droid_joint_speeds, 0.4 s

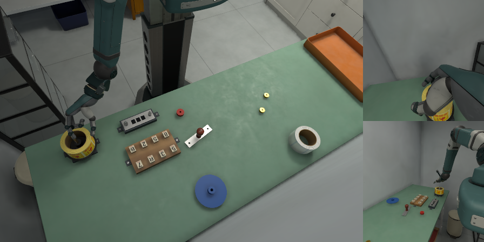R joints 58 61 96 -34 67, 453 -558 170, 76 -16 -63, -27 -96 -7, 30, tips 15 16 124, 15 79 126, 7 43 74. Torso joints 800. Camera 857 -433 890, -39 26 -88, 42 90 8

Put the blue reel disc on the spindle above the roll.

[-0.34, 0.01, 0.14, -0.19, -0.02, 0.68, 0.000, 0.000, 0.000, 0.000, 0.000, 0.000, 0.000, 0.000, 0.000, 0.000]
